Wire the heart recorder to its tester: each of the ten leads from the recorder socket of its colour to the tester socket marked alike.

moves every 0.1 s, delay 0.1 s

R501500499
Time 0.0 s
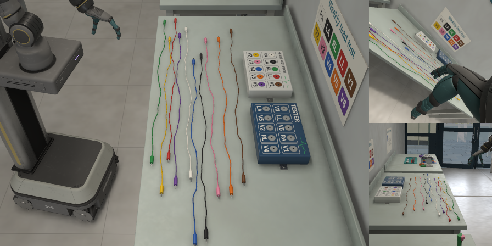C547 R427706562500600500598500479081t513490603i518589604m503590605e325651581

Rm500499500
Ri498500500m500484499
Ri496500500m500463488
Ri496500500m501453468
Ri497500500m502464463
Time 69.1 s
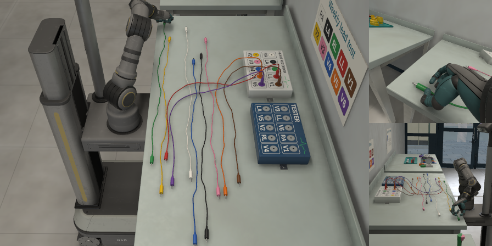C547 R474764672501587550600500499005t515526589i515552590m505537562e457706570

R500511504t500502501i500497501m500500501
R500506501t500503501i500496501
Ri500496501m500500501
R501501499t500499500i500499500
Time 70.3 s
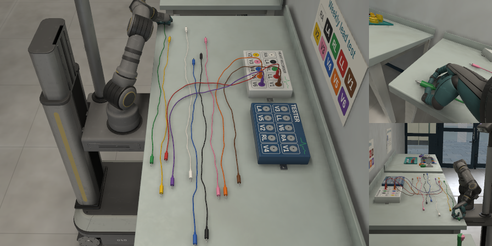C547 R474767673501587550600499499001t515529590i517548591m505537557e458707572

hold
R501499499
R501490499t501509496i500492496m500501498
R501478499
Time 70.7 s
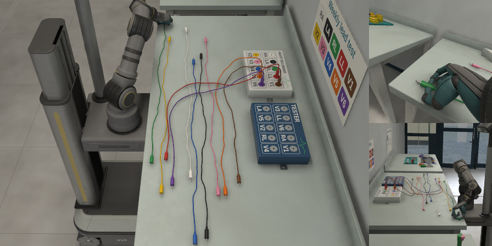C547 R474766673501587550600500499001t515529590i516548591m505537554e457707572

R505467495499500500500
R512462489496499499500
R525466477491497497500
R539473466486495495500
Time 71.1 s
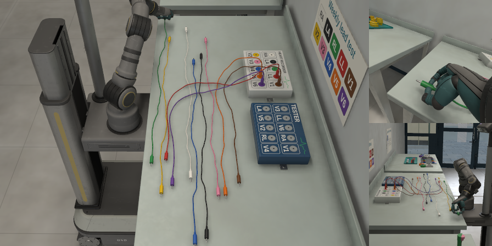C547 R477756670501588547600499500001t515529590i515548591m505538553e457705568

R550480456481494494500e506488473
R555485451479493493500e506490473
R558487448479493493500e505491474
R558488447479493493500
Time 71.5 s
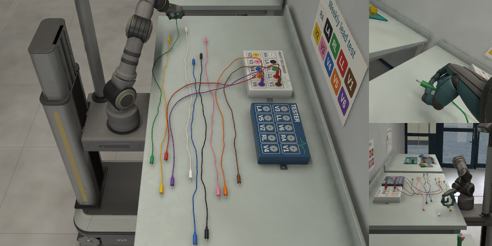C547 R496750653506597525599491509001t515529590i515548591m505538553e458701560

R558488447478494492500
R557488448478494492500
R557489448478494492500
R558489447478494493500
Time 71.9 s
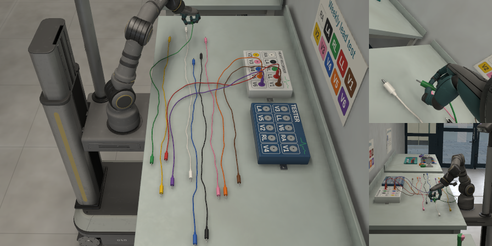C547 R512747638513599505597486518001t515529590i515548591m505538553e459699553

R558489447478493493500
R557489448478493493500
R557490448478493493500
R557490448478493493500
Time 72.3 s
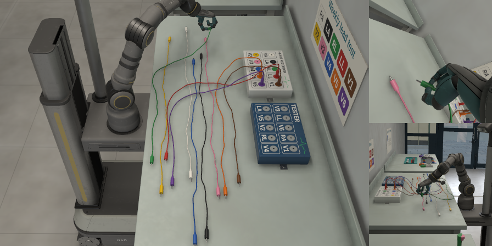C547 R531744621521596482595485529001t515529590i515548591m505538553e460699550

R557491448478493493500
R557491448478492493500
R557490449478492493500e516506491
R557491449477492493500e518507491
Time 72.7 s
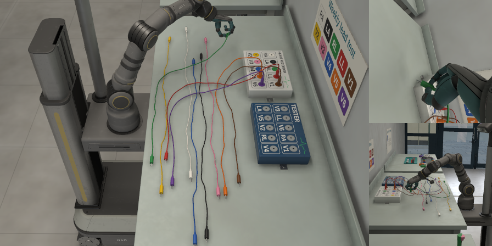C547 R550740604531587462590486540001t515529590i515548591m505538553e464700547

R557491449477492493500e519508491
R557491448477492493500e518509492
R556493449478493493500e518510492
R554495451479493493500e519512493
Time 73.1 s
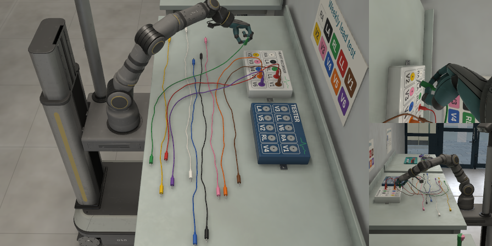C547 R568737588541573445586491551001t515529590i515548591m505538553e470703545

R549500457481494493500
R542505464484494494500
R536511472486495495500
R533516476488495496500
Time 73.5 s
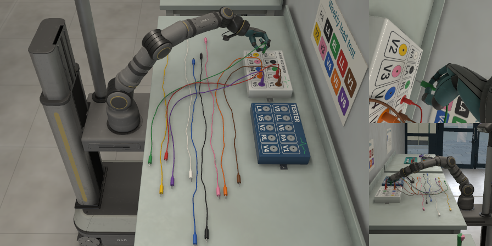C547 R585738574550556434581497558001t515529590i515548591m505538553e476707543

R528518481490496496500
R523516485492497497500
R516512490494498497500
R510507494
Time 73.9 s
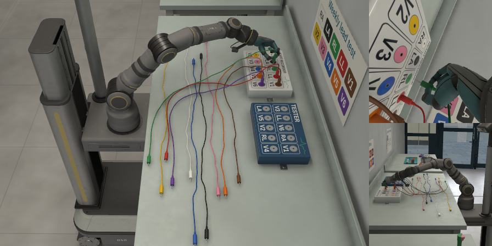C547 R592743570554549431579499561001t515529590i515548591m505538553e481711543

R505504496498499499500
hold
hold
hold
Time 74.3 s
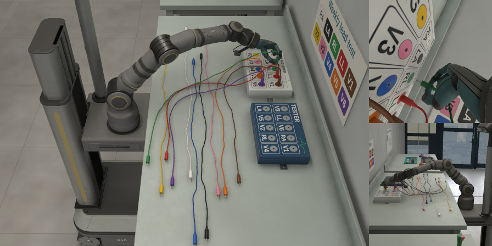C547 R593744569555547431579500562001t515529590i515548591m505538553e481711543

hold
hold
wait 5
R500502499501500501500
R499504499503500502500
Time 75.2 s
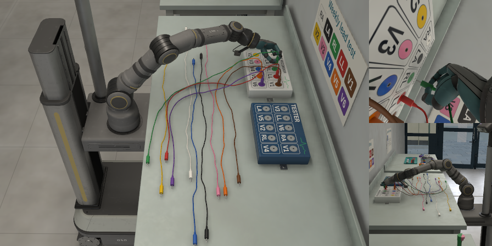C547 R593744569555547431579500562001t515529590i515548591m505538553e481711543

R499506498
R499507498
R500507499
R500508499
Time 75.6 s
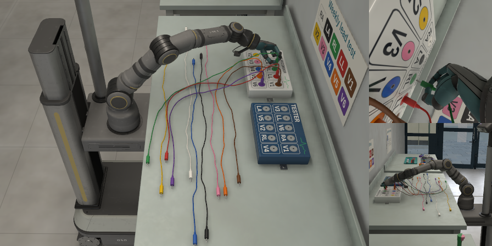C547 R593746569554550432579499562001t515529590i515548591m505538553e481711543

R500507500
R500506499
hold
R500502499
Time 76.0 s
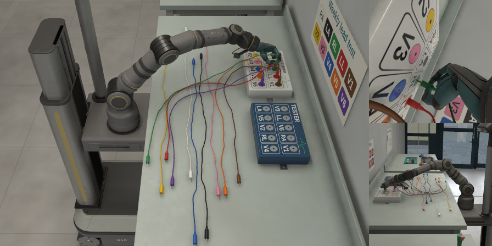C547 R593748569554550432579499562001t515529590i515548591m505538553e482711543

hold
hold
R500503499t503514492i503488492
R501505499t503520487i504482487
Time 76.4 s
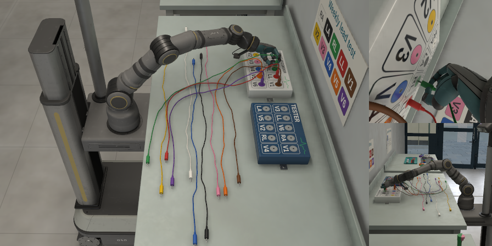C547 R593748569554550432579499562001t515529590i515548591m505538553e481711543

R501507499t504521487
R501507499t504522486i505480486
R501508499
R501508499
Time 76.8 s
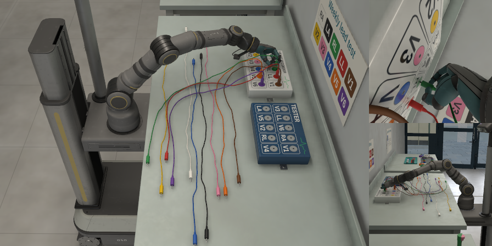C547 R593749569554550432579499562001t515529590i515548592m505538553e482712543

R501508499
hold
hold
hold
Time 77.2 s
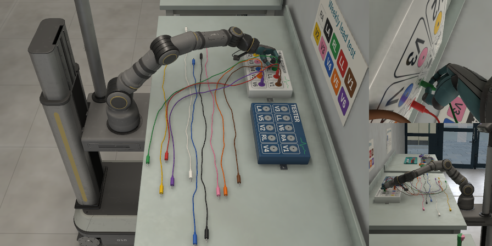C547 R593750569554550432579499562001t514529590i515548592m505538553e482712543

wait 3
R500502499t502512494i502489494
R500499499t500500499i500499500
Rt500499500i499501500
R499497500t500498500i499501500
R494490506t500498500i499502499
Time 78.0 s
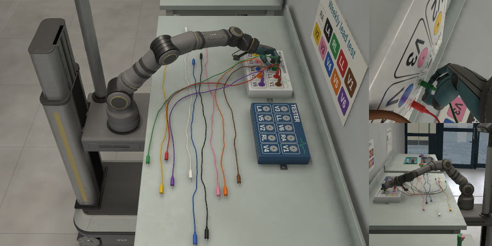C547 R593750569554550432579499562003t514528590i515550592m505538553e482712543

R487481514t500497500i500502500
R477473523503501501500t500495500i499506499m500499503
R468470526507503502500t500497500m500500505
R458474523515505505500i499503499m500500505
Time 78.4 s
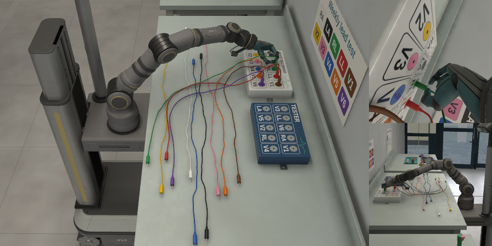C547 R587744575553552433579498561009t514524590i515555591m505537556e478709544

R450482515522508507500i500501500m500500505e470477491
R444491508527511508500m500500504
R441496503530514507500m500500503
R438499501531516504500m500500502
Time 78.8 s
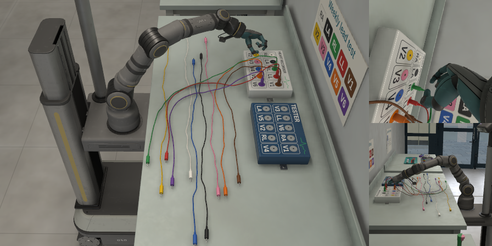C547 R572740579544569442584491553010t514524590i515556591m505537561e467701541

R437501500531518502500
R437502499531518502500
R438503499532516502500
R440503498533513504500
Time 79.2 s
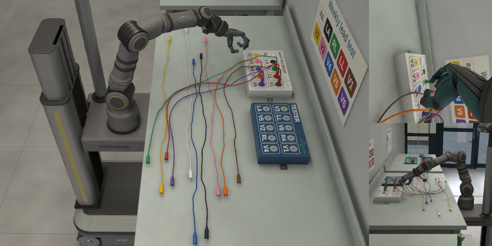C547 R552740580533586462592479532010t514524590i515556591m505537562e447694541

R443503497533510506500
R448502497534507509500
R452502497534504512500
R456501497535502514500
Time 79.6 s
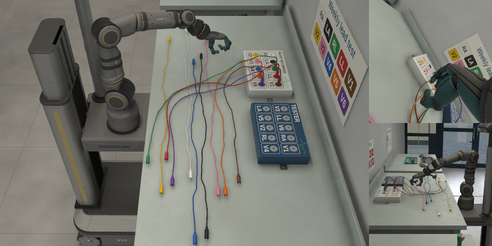C547 R531742580523597497597478512010t514524590i515556591m505537562e425694542

R457503497535500517500
R457506499535500517500
R458512501533501517500
R463524506527503514500
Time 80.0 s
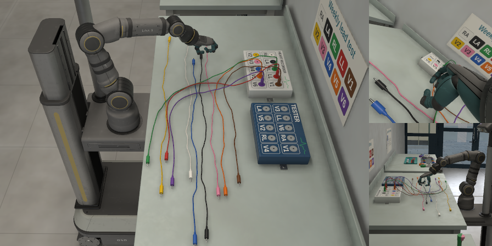C547 R516744581505594534600492505010t514524590i515556591m505537562e415697534

R472535510520503510500
R483538511
R492534510
R498524507502501501500
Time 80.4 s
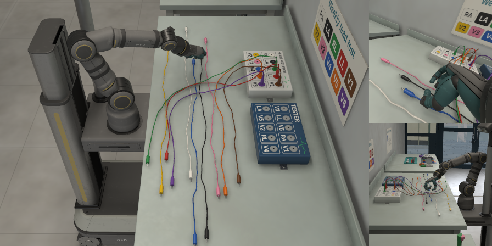C547 R509754585499587550600500502010t514524590i515556591m505537562e412698530

R500515505
R501507502
hold
hold
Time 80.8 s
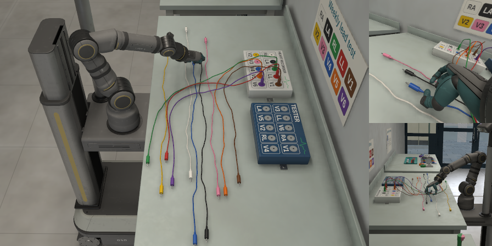C547 R508758586499586550600501502010t514524590i515556591m505537562e414697530

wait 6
R501501499
hold
hold
R501500500
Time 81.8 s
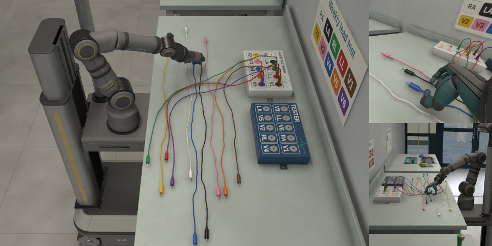C547 R509759586499586550600501502010t514524590i515556591m505537562e414697530

hold
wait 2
R501505507t500501500i500499500
R501510515499501500500t500504499i500496499m500500499
R501515521t500501500i500499500m500500501
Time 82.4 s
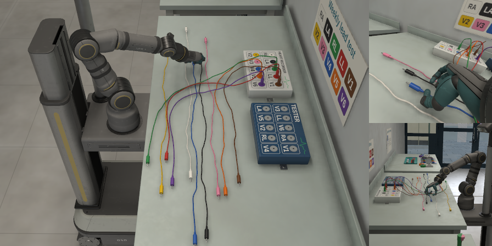C547 R509760589499587550600501501007t514525590i515554591m505537562e415697531

R501516521t501504499i501496499m500500499
R501516515t500499500i500499500m500500501
R501515509500500499500t500502499i500496499m500500499
R501511504t500502501i500497501m500500501
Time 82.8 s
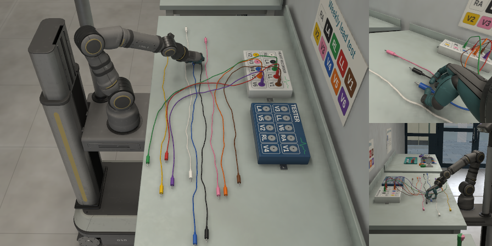C547 R509766594500587549600500501005t515527589i515551591m505537562e419695534

R501507501i500496501
Rt500502501i500496501
Rt500499500i500499499
Rt500503498i501496497m500500498
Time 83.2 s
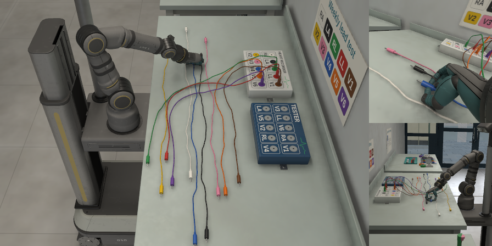C547 R509766594500587549600500501003t515527590i515549592m505536562e420695534

Rt501507496i502493495m500500497
Rt501508496
Rt501509496i501493497m500500497
Rt501508497
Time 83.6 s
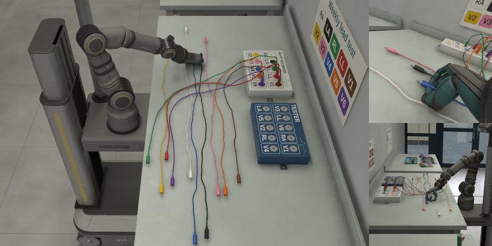C547 R509767594500587549600500501001t515529589i516548590m505537559e420695534

Rm500500497
R501494499
R501483499m500500497
R504470499498500500500
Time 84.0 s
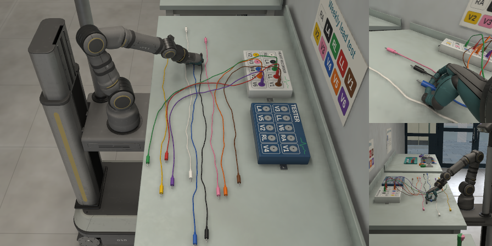C547 R509765594500587549600500501001t515529589i515548591m505537556e419695534

R509461498494498498500t501509496i502492496m500500498
R518461496488496496500
R528467493480493493500m500501498
R537475490474492491500t501506498i500494498
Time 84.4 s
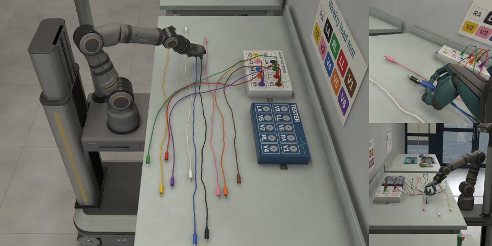C547 R513754593502592540600496504001t515529590i517548591m505537554e418695537

R542480489470490490500t500503499i499496499
R543483489469490490500t500504498i499495498
R543484489469490490500t501506497i500494497
R542485489469490489500t501507497
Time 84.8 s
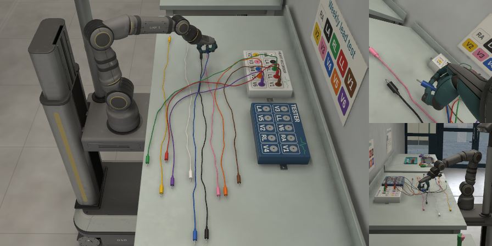C547 R528747588511599504597489520002t515529590i515548592m505538553e428693541

R542485489469490489500t501508496i501493496
R542485489469490489500i502492495
R543485489469490489500t501509496
R543486488469490489500i502491496
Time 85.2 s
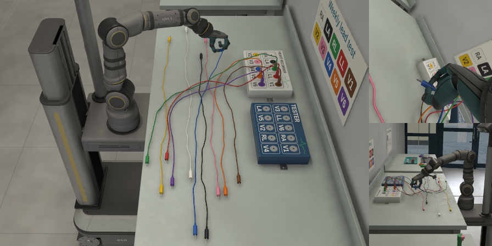C547 R541743584522595476593487533001t515529590i516548591m505538553e441693542

R542486488469489489500
R542487488469489489500
R542488487469489489500
R543492486470490489500
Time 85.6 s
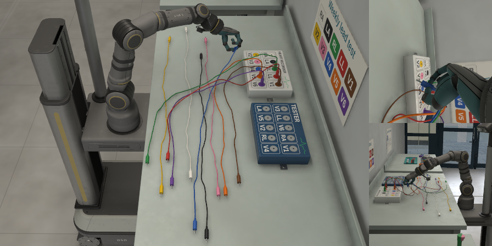C547 R555738580537578449587490548001t515529590i517548592m505538553e453695541

R543498484472491490500
R541506482476492491500
R538514481480493493500
R533517482485495494500
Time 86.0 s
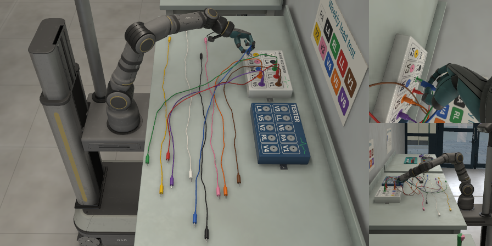C547 R568739574549557434582497558001t515529590i517548592m505538553e463699542

R526517484489496496500t501507497i500494496
R519514488493497497500t501504499i499496498
R513510491495498498500
Rt501504498
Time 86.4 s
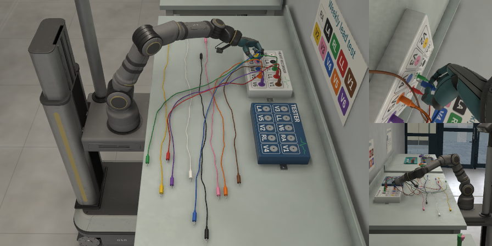C547 R576743570554547430579500561002t516528591i515548592m505538553e468701542

R504502497
hold
R501500499
hold
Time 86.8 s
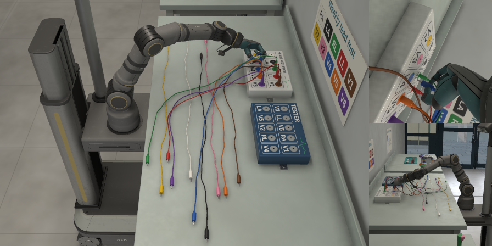C547 R577744569554546430579500561002t516528590i515548592m505538553e468702542

hold
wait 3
R499502498499500504500
R499504498499500507500
R499506497499500508500
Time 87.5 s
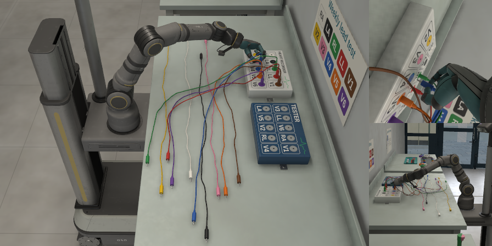C547 R577744569553547430579503561002t516528590i515548592m505538553e469702542

R500507498
R500507498
R500507499
R500507499
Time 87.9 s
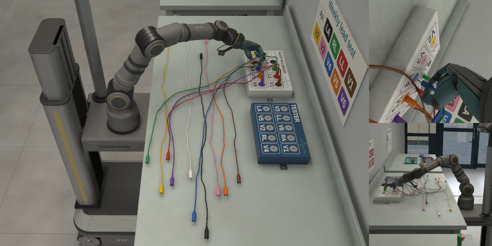C547 R577747569551549429579507561002t516528590i515548592m505538553e470702542

R500506500
hold
hold
Rt500506498i501495497
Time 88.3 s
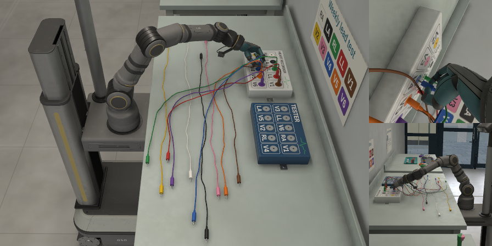C547 R577748569551549429579507561002t516528590i515548592m505538553e470702542

Ri501494497
Rt500508497i501493496
Ri502492496
Rt501509496
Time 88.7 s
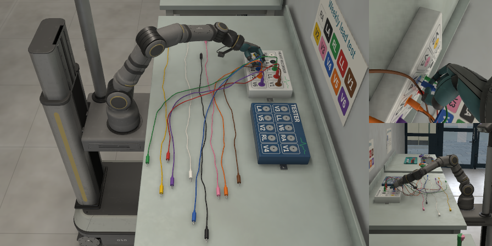C547 R577748569551549429579507561002t515529590i515548592m505538553e470703542

Ri502491495
R500502498t502515492i502486491m500500501
R500504498t503521487i504480485
R500507498t503521486
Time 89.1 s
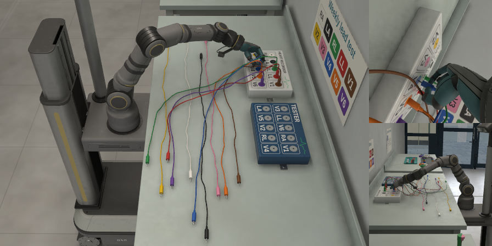C547 R577748569551549429579506561001t515529590i516548592m505538553e470702542

R500508499m500500499
R500509499i505479484
R500509499
hold
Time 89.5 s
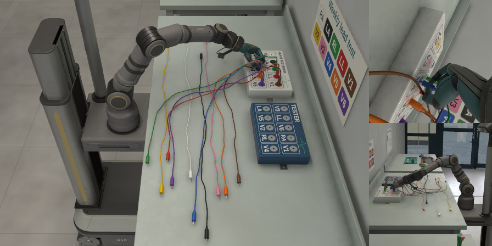C547 R577750569551549429579506561000t514530590i515548592m505538553e470703542

R501508499
hold
hold
hold
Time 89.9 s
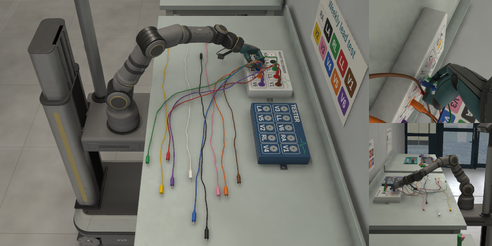C547 R576751569551549429579506561000t514530590i515548592m505538552e470703542

hold
hold
hold
hold
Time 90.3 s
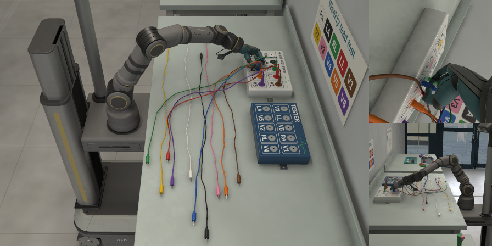C547 R576751569551549429579506561000t514530590i515548592m505538552e470703542

hold
hold
R501502499t503519488i504481486m500500501
R501499499t502510494i502489493m500499504
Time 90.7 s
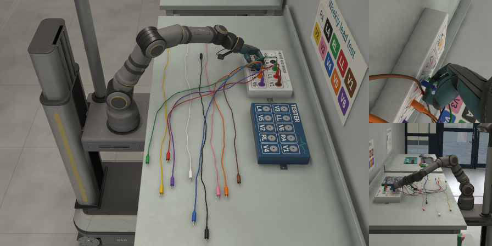C547 R576751569551549429579506561000t514530590i515548592m505538552e470703542

R501497499t501500500i500500499m500498507
R500495500t500496501i499504500m500500505
R500489500t499496501i496504499m500500505
R500482500t499500501i498501500m500501504
